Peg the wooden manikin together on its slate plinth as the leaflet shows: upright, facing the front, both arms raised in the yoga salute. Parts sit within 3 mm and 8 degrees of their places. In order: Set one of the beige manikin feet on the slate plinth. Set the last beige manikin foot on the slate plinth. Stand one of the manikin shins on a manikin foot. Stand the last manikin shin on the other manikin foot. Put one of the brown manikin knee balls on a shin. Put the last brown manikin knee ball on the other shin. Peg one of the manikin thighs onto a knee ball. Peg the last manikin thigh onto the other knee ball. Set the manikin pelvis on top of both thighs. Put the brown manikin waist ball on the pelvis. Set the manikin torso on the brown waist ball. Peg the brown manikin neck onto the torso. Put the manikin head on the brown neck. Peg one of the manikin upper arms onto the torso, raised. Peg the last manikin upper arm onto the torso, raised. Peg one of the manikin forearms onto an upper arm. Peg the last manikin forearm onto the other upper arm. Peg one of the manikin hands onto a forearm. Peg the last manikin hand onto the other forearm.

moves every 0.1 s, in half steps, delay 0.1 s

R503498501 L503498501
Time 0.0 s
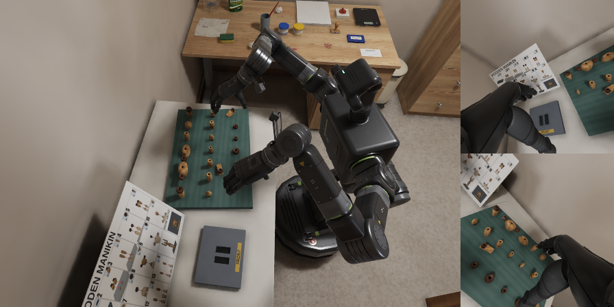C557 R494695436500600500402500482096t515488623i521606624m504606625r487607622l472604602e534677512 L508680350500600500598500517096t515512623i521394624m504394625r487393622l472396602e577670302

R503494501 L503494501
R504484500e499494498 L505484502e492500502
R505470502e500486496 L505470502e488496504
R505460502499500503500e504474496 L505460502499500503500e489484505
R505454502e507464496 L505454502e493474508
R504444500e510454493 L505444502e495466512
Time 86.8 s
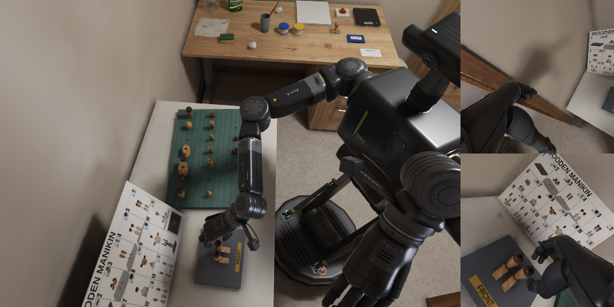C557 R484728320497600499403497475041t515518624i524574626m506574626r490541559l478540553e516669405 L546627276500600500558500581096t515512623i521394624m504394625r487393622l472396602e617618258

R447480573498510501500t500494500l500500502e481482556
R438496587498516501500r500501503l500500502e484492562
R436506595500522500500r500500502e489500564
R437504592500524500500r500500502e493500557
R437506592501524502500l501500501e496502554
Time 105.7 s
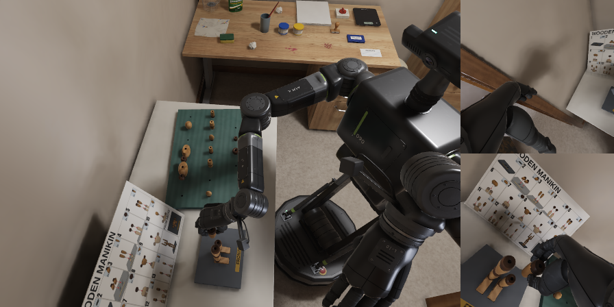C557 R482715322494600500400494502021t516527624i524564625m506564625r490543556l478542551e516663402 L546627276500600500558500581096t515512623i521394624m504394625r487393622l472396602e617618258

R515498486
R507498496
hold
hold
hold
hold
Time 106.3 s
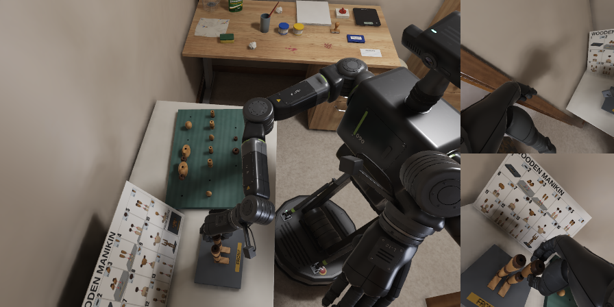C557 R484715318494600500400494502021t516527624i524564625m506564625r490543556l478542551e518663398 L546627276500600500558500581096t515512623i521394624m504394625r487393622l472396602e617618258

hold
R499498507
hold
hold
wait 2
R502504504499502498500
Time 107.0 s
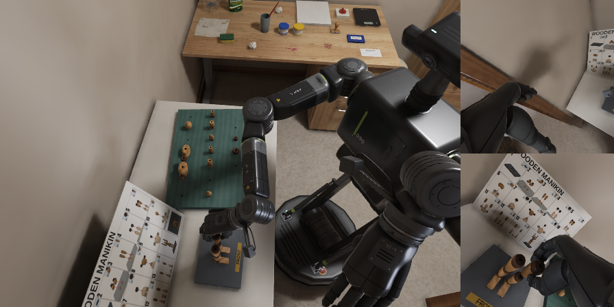C557 R484715319494600500400494502021t516527624i524564625m506564625r490543556l478542551e518663398 L546627276500600500558500581096t515512623i521394624m504394625r487393622l472396602e617618258

R502510504
R503512505499500498500
R502510504499500498500
R500510504
R502512504
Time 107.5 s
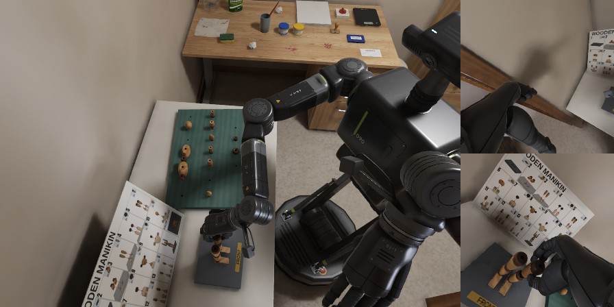C557 R484718319496600500400496503021t516527624i524564625m506564625r490543556l478542551e518665398 L546627276500600500558500581096t515512623i521394624m504394625r487393622l472396602e617618258

hold
hold
hold
R499504503t501513497i498493498m500495498
R499508503t500504499i499498499m500498499
R502508504t500499500i500501500m500501500
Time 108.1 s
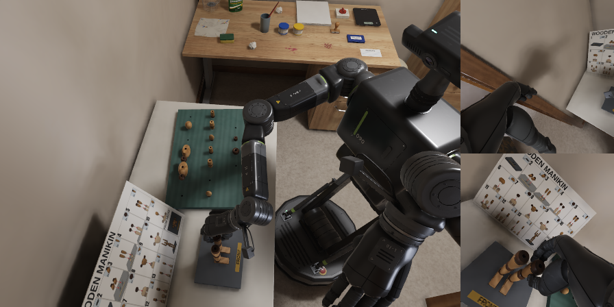C557 R484720319496600500400496503022t516527624i524564625m506564625r490543556l478542551e518666398 L546627276500600500558500581096t515512623i521394624m504394625r487393622l472396602e617618258

R504502503t500499500m500501500
Rt500499500i500502500m500502500
R501494502t500498500i500502500m500502500
R501474502t500495500i500507500m500506500r500499501l500499501
R498452505t500489500i500512500m500512500r500499502e495472503
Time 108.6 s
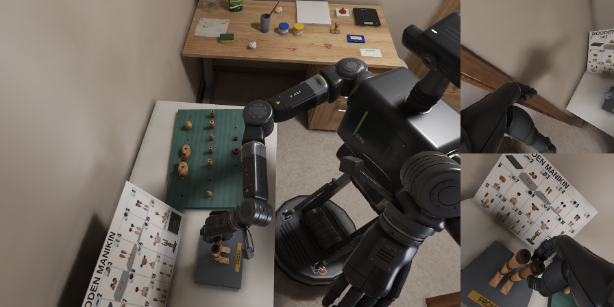C557 R484721319496600500400496503027t515525624i524567625m506566625r490543556l478542551e518667398 L546627276500600500558500581096t515512623i521394624m504394625r487393622l472396602e617618258

R488438520t500485500i500515500m500516500r500498506l501498505e488462520
R474438538t500485500i500515500m500515500r500499504l501499504
R455452563500498500500t500491500r500498504l501499506
R438468582r500498503
R429486594m500502500r500499503l500499503
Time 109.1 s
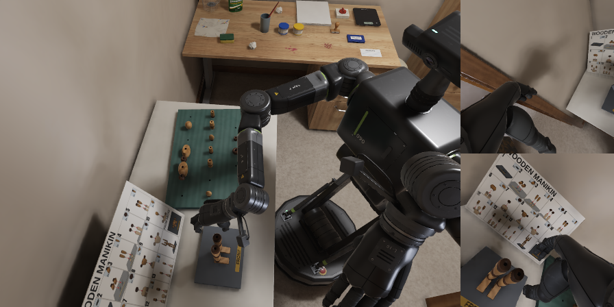C557 R479708325496600500400496502065t515507624i524587625m506586625r490540562l479540556e515660405 L546627276500600500558500581096t515512623i521394624m504394625r487393622l472396602e617618258

R429496594e483494578
R431502595r500501501l500500501e488498578
R433504594r500501501e493500580
R438508594500498500500r500501501e497502578
R438512599r500500501
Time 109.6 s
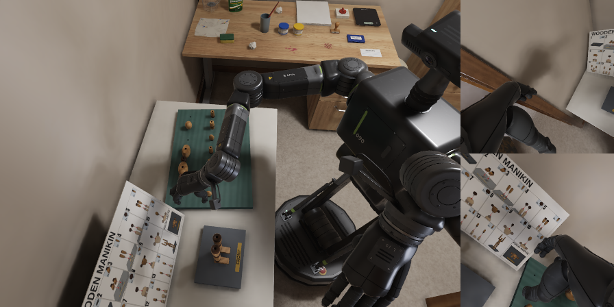C557 R461708349496600500400496502067t515506624i524588625m507588625r490540565l478539559e511659425 L546627276500600500558500581096t515512623i521394624m504394625r487393622l472396602e617618258

R444516602r500500501
R449522604499500503500
R460530603499498503500
R467538604e514510573
R479544605e519510573
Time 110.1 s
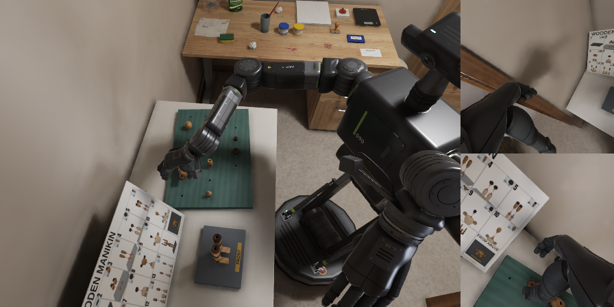C557 R447713374495600500400495500067t515506624i524588625m507588625r490540566l478539560e512662445 L546627276500600500558500581096t515512623i521394624m504394625r487393622l472396602e617618258

R485546604e523512572
R495548606e528516573
R498548606e528510569
R503548604
R506550602
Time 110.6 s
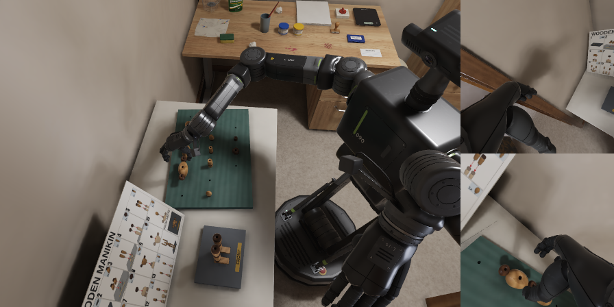C557 R443725400495600499400495500067t515506624i524588625m507588625r490540566l478539560e518664464 L546627276500600500558500581096t515512623i521394624m504394625r487393622l472396602e617618258

R509546594
R509544580
R507538559
R505528536
R504514516
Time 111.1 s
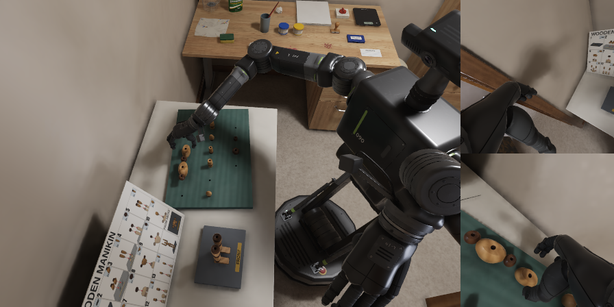C557 R445738423495600499400495500067t515506624i524588625m506588625r490540566l478539560e526667477 L546627276500600500558500581096t515512623i521394624m504394625r487393622l472396602e617618258

hold
hold
hold
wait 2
R501496497
hold
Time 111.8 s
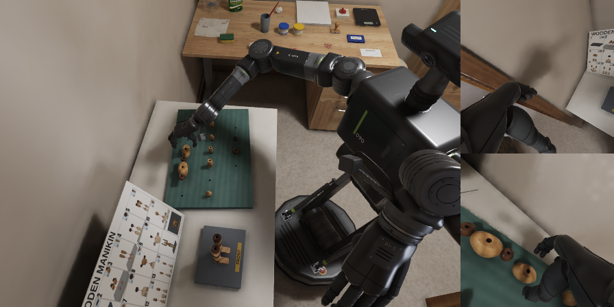C557 R445740425495600499400495500067t515506624i524588625m507588625r490540566l478539560e526667478 L546627276500600500558500581096t515512623i521394624m504394625r487393622l472396602e617618258

hold
hold
R504508498t500503500i499497500m500497500
R504518498t500506500i499495500m500495500
R504528498503498501500i500495500m500495500
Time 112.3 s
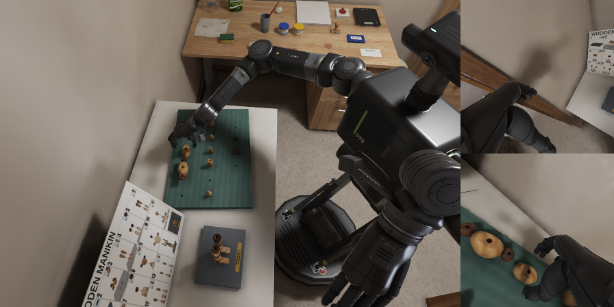C557 R445741424495600499400495500064t515507624i524586625m506586625r490540566l478539560e526667477 L546627276500600500558500581096t515512623i521394624m504394625r487393622l472396602e617618258

R502530499t500505500i500495500m500495500
R502530499t500504500i500495500m500495500
R502524499t499504500i500495500m500495500
R502516499t499504500i500495500m500495500
R504510498t500504500i500495500m500495500
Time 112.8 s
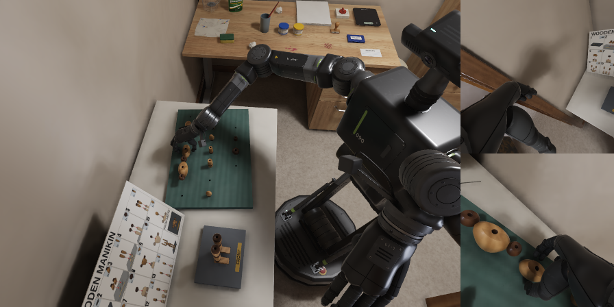C557 R445748424495600501400495499049t515515624i524578625m506578625r490540566l478539560e526671475 L546627276500600500558500581096t515512623i521394624m504394625r487393622l472396602e617618258

R502504499t500504500i500495500m500495500
Rt500504500i500495500m500495500
Rt500504500i500495500m500495500
Rt500504500i500495500m500495500
Rt500504500i500495500m500495500
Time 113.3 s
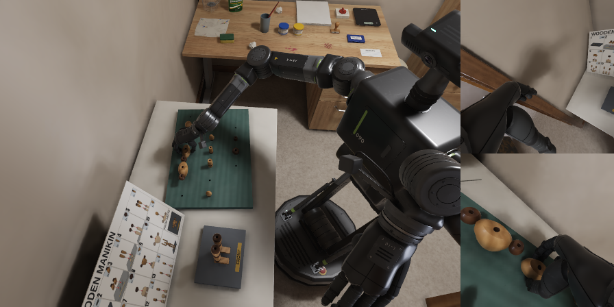C557 R445750424495600501400495499035t515520624i524570625m506570625r490540566l478539560e525672474 L546627276500600500558500581096t515512623i521394624m504394625r487393622l472396602e617618258

Rt500499500i500497500m499500500
Rt500507499i500498499m500498499r500500499
Rt501514497i499495498m500495498r500500497l501500497
Rt502519496i499493498m500492498
Rt501517496i499492498m500492497r500500497
Rt501517496i499491498m500491497r500500497l501500497
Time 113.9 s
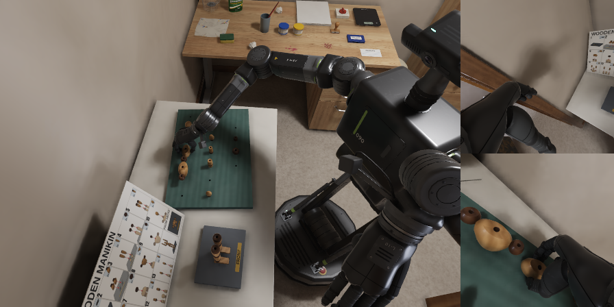C557 R445750424495600501400495499031t515522624i524568625m506568625r490540564l479539557e525672474 L546627276500600500558500581096t515512623i521394624m504394625r487393622l472396602e617618258

R503488501r500500497
R503474501r500500497l500500498
R502452499r500500497l500500498e501474511
R500430496
R498410487r500501498l500501498
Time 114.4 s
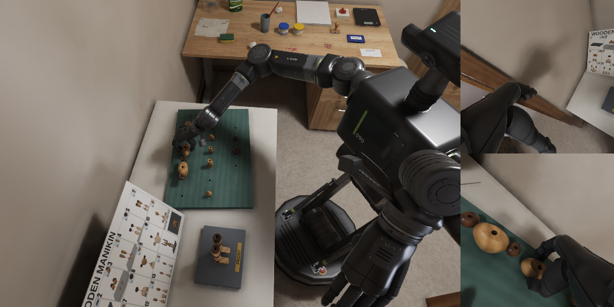C557 R445745424495600500400495499030t515522624i524567625m507568625r491540559l479539554e526670476 L546627276500600500558500581096t515512623i521394624m504394625r487393622l472396602e617618258

R496400475
R491402455
R486412436r499501499l500501499
R486424418500502500500e463478445
R489434407500504500500
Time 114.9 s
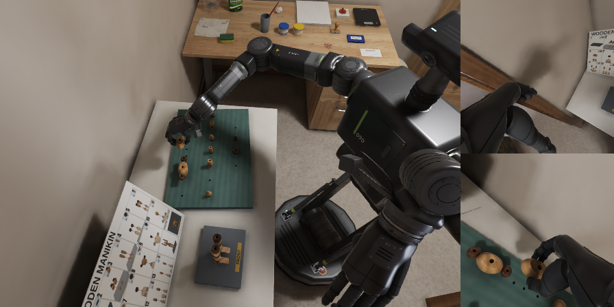C557 R443723416494600500400495499030t515522624i524567625m507568625r490541557l479541552e523663474 L546627276500600500558500581096t515512623i521394624m504394625r487393622l472396602e617618258

R496444403500504500500r500502499l500501499
R506448401500504500500
R515450401500506500500
R521452400500506500500e476482425
R526456400500506500500e478480421
